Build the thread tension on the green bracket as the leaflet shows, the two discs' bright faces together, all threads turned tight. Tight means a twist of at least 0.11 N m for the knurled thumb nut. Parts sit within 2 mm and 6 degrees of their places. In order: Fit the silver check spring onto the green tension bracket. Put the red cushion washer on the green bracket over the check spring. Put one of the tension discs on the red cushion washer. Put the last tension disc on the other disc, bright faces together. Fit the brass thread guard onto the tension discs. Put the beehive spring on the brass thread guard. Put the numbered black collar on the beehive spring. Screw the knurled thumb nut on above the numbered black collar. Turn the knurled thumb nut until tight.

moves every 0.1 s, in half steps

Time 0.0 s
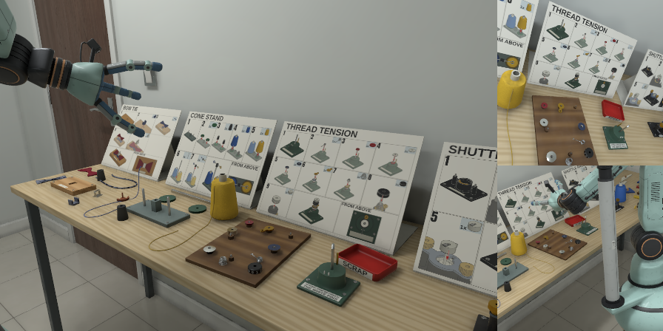C516 R441521452584535543545500411142t500418647i571541647m429541647e403451355

hold
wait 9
B501498506
B503494521
B506490539
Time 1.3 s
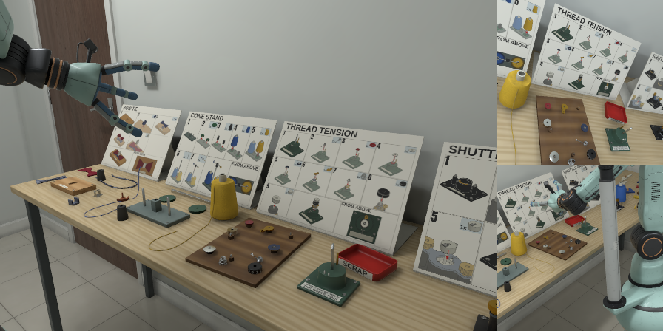C516 R438521453582535546549500413142t500418647i571541647m429541647e404451354

B509487549
B509487549
B506490537
B503496518
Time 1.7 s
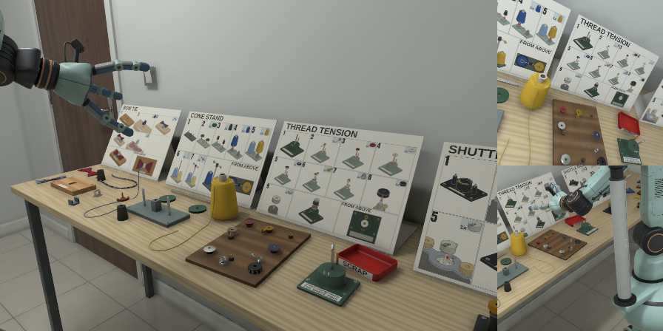C516 R432521455575535556560500420142t500418647i571541647m429541647e410451353

hold
hold
hold
hold
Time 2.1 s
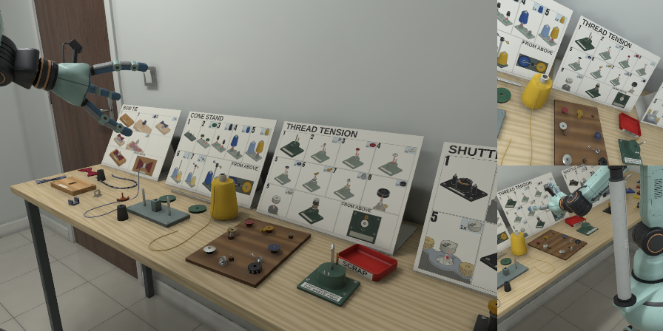C516 R431521455575535556560500420142t500418647i571541647m429541647e410451353

hold
hold
R502502500502504507500t500504500i496498500m504498500
R506504500506510518500t500512500i490494500m510494500
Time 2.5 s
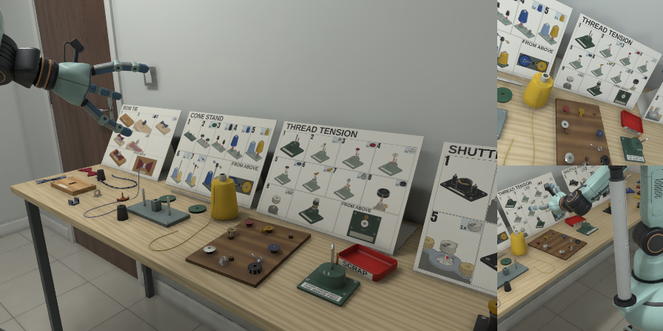C516 R432521455575537555558503418141t500421647i568539647m432539647e410451353

R510506501511520532500i490494500m510494500
R515510500515530545500t500509499i491495499m509495499
R518514501523540555500t500506500i491495500m509495500
R523516500528546561500t500506500i490495500m510495500
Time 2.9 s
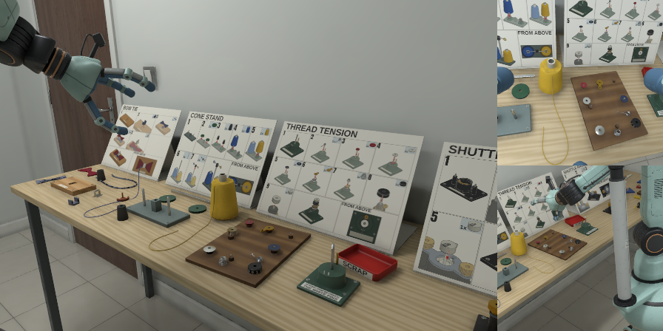C516 R435524455570556543530532410113t500434647i555532647m445532647e410451352

R523516498530550561500t500506500i490494500m510494500
R521516497529552557500t500507500i490494500m510494500
R521518497531556555500t500507500i490494500m510494500
R523518498532558552500t500508500i490494499m510494499
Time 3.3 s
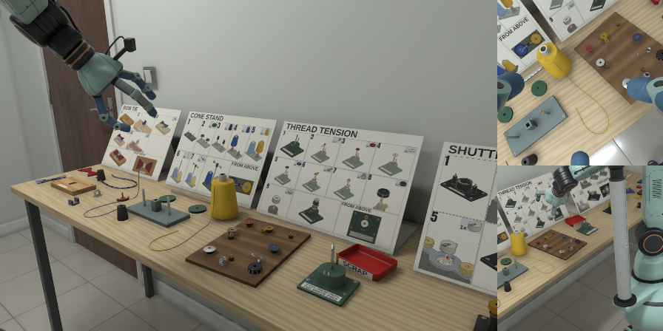C516 R440529454557575533475554420088t500442647i543525647m457525647e409451352

R525518498533560550500t500508500i490494495m510494495
R524518496533562548500t500509500i490494490m510494490
R524518494534562546500t500509500i489494488m511494488
R524520494532562543500t500511495i490494491m510494491
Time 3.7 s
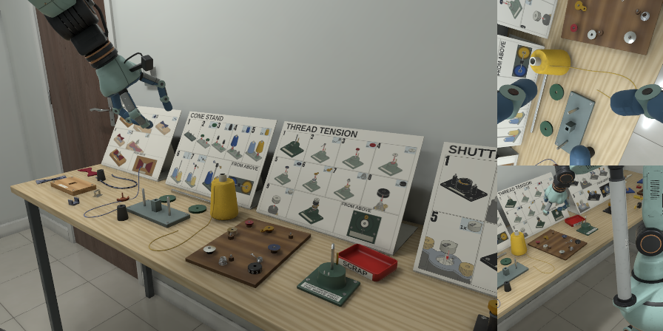C516 R444532454544584530431553452063t500452647i530517637m470517637e408451353

R524522494533564541500t500512490i491495495m509495495
R524522494533566539500t500512488i492495498m509495498
R527522492534568537500t500512491i495497499m505497499
R527524490532566535500t500509495i495497500m504497500
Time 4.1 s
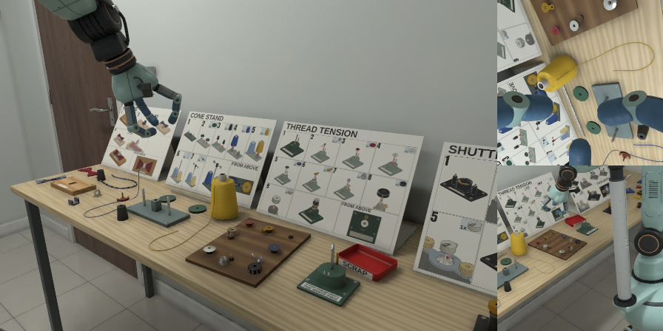C516 R450538452532588534405530512035t500470634i520512632m480511632e407451353

R528526488532570535500t500507498i496498500m504498500
R527526490530570535500t500505499
R530528489530570535500t500504500i498499500
R532528489531570533500t500507500
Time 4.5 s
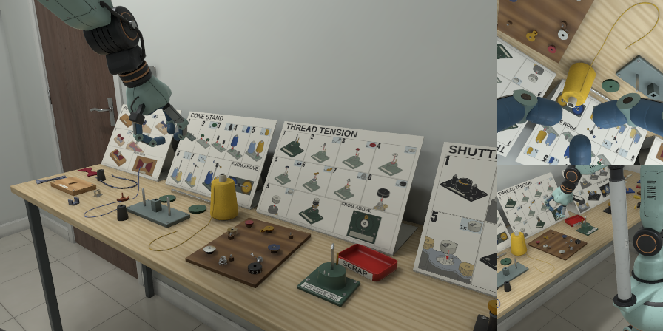C516 R456544450528587539422497563025t500477632i517510633m483510632e407451354

R532530487531572531500t500503499i498499498m502499498
R533532486529572530500t500504500i499500500m500499500
R535536484528572530500t500500499i497498499m502498499
R541540484526574529500t500501501i500500501m500500501
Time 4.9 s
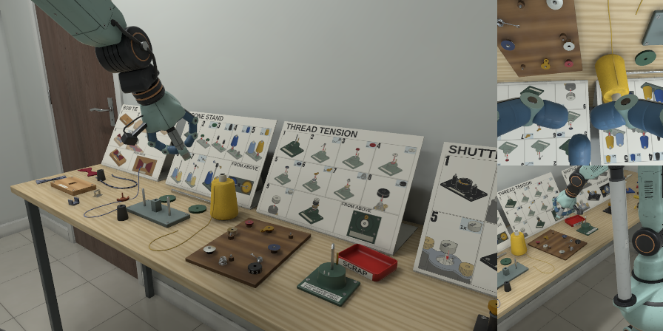C516 R464551447531585542469467589020t500481632i515509632m485508632e408451357

R544542480524576529500t500501499i498499499m502499499
R549546477521576530500t500501501i501501501m499501501
R551550476519576530500
R554552473517576531500
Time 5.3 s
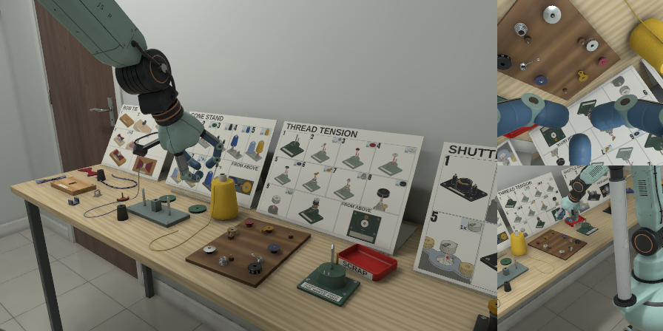C516 R475562442534586537531452582020t500481633i515509632m484509632e412452364

R562558468513576532500
R567560465508574533500i501500500
R569562464502568533500
R565558465496556532500
